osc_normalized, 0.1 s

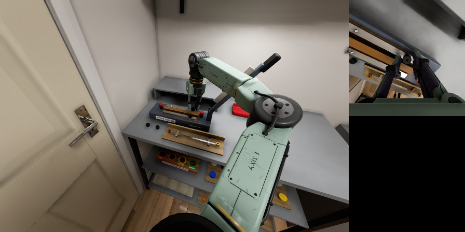R 823 41 92, 0 0 -100, 38 -92 0, 29. Base. Head 13 40. Camera 239 18 508, 75 17 -64, 22 -98 0

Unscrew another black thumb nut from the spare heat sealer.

[0.000, 0.000, 0.000, 0.001, 0.000, -0.334, 0.52, 0.000, 0.000, 0.000, 0.000, 0.000]
